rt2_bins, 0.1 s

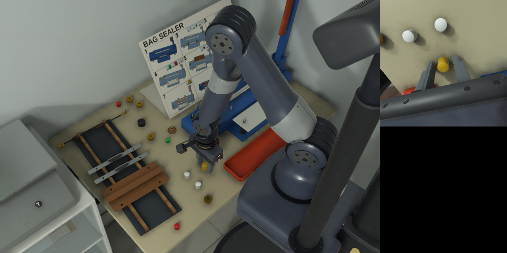R 348 84 20, 0 0 -100, 100 -10 0, 37. Base. Camera -176 714 1185, 44 -47 -76, -73 -68 0

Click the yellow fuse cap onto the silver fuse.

0 128 128 128 128 128 128 255 128 128 128
